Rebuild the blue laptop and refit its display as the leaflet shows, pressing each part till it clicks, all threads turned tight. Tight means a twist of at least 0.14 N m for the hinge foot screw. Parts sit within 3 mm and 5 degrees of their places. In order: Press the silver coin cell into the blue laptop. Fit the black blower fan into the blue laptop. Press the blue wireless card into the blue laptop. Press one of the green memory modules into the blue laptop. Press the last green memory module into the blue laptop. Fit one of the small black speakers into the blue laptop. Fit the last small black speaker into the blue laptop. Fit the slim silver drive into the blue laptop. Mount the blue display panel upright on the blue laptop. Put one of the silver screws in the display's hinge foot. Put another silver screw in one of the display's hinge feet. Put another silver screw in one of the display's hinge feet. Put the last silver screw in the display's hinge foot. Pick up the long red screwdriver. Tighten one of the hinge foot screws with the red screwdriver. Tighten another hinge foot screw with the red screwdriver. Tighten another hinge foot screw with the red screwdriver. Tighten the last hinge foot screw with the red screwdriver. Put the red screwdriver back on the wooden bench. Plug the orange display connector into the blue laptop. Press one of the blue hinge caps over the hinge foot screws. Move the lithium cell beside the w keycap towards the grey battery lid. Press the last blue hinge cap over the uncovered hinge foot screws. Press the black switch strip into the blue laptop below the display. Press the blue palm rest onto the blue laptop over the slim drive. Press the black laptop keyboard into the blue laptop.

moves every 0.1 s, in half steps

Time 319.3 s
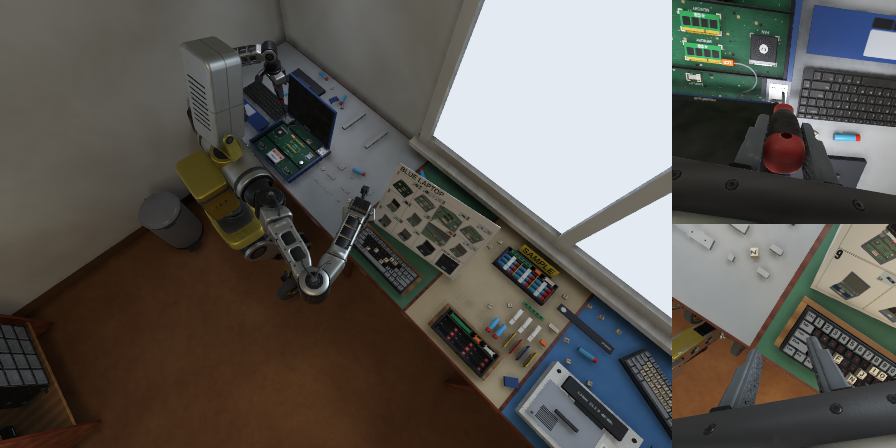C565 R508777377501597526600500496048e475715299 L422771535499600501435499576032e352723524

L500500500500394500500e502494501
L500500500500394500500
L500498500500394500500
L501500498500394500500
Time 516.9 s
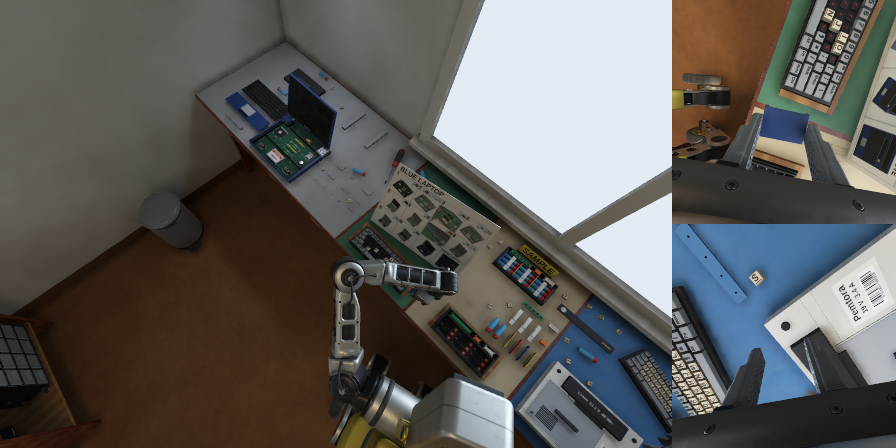C565 R726792197500600500405500468044e663745162 L559778310484598513564500577046e497710306

B507500525
R499500504 B511500543
R498500506 B514501556
R499500504 L497500500 B516501565
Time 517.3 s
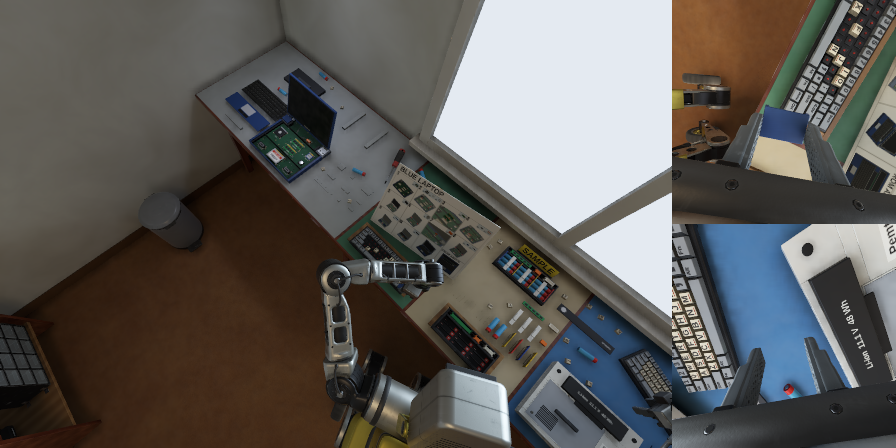C565 R728792221500600500409500458044e669745180 L548778315483598511555500584046e487710304

B517501569
B517501568
B516501561
B513501550
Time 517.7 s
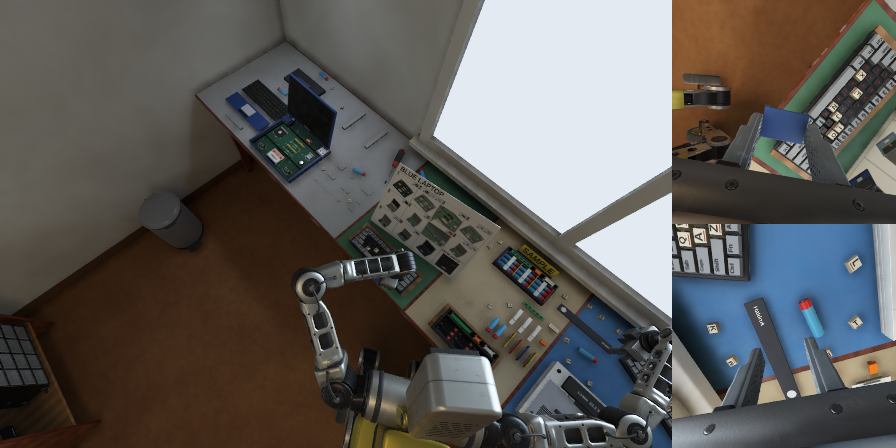C565 R723792265500600500419500441044e674745213 L528779322481598507537500593046e471710299

B509501536
L503500500 B504500519
R501500496
R502500494
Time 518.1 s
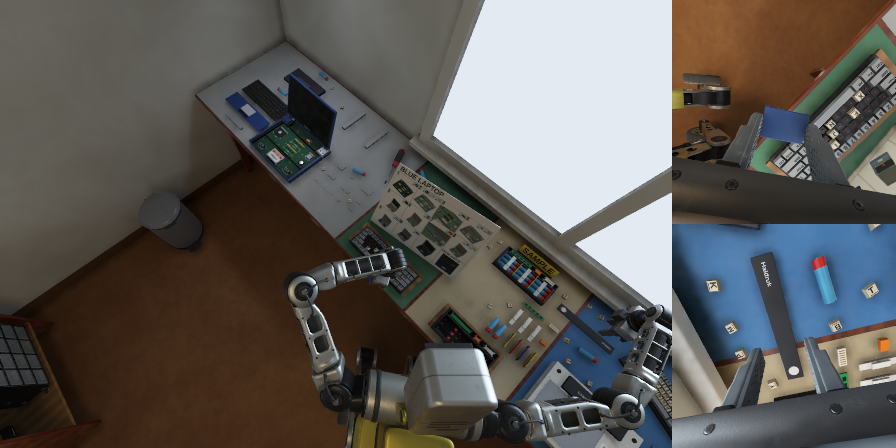C565 R719792279500600500423500436044e674745225 L522779323480598506531500595046e466710296

hold
hold
hold
hold
R499514507500498500500 L500500500500510500500
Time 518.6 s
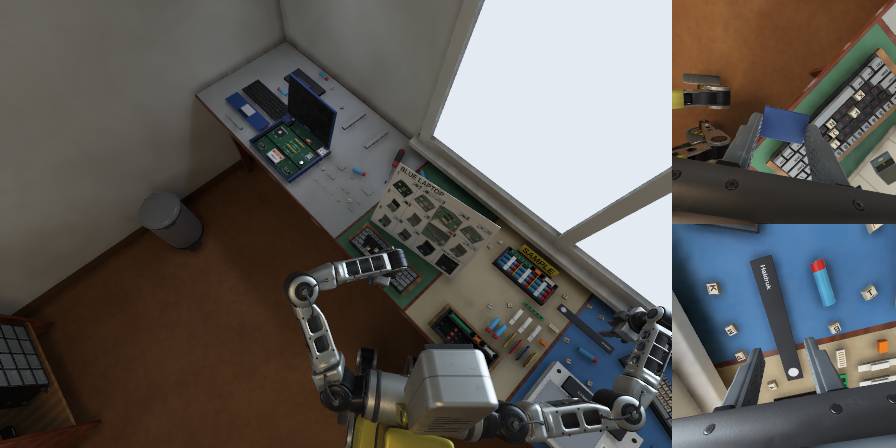C565 R719792279500600500423500436044e674745224 L522779323480598506531500595046e466710296

R500526513500496500500 L500500500500520500500
R500530513 L502500501500534500500
R498526512500498500500 L502500501500544500500
R499516507 L502500501500554500500
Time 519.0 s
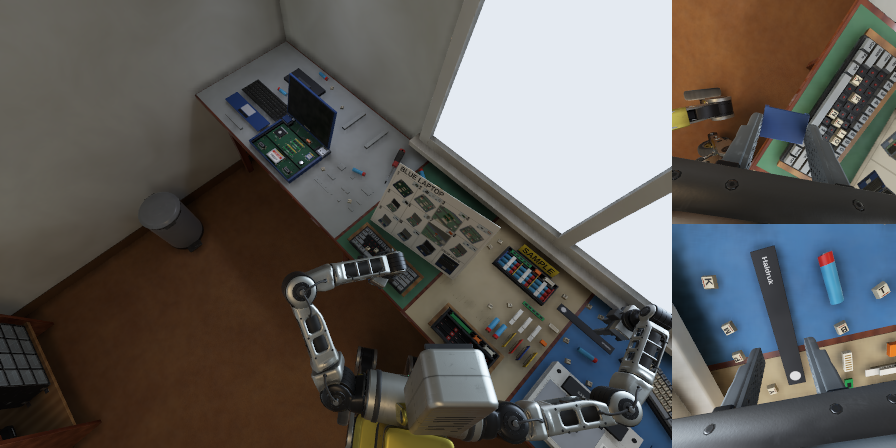C565 R719797282500600500425500434044e674746226 L522779323482598511552500585046e464711296

L502500501500562500500
L503500500500568500500e479506494
L503500500500570500500
L503500500500570500500
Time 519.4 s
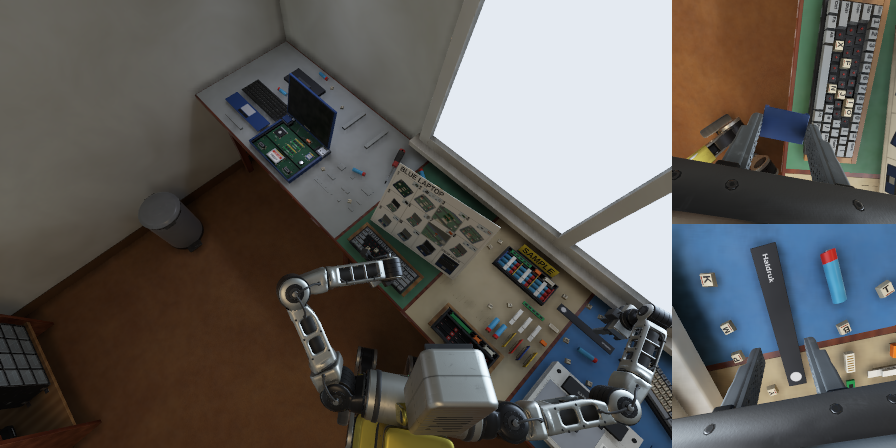C565 R719798282500600500425500434044e674746226 L522779323489598518586500551046e460713295

L503500500500568500500
L503500500500562500500
L504500498500556500500e481508492
L504500498500548500500
